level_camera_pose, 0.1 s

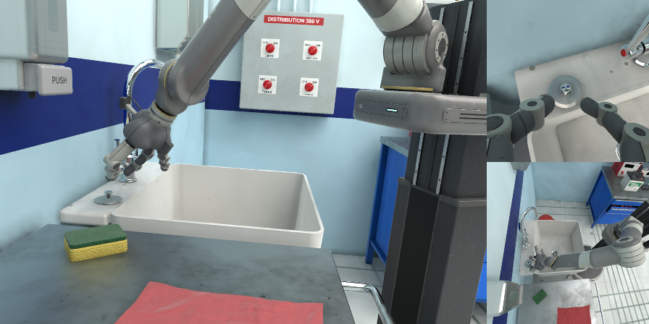R -277 226 870, -56 79 26, 43 0 90, 32, tips 0 -29 176, 30 125 157, 0 26 178, -30 125 157. Camera 620, 1 21 98, 100 -6 0
R431557467444579526543500590032t500500500i500500500m500500500r500500500

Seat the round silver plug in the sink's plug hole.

R430557468444579526543500591032t500501500i500499500r500499500
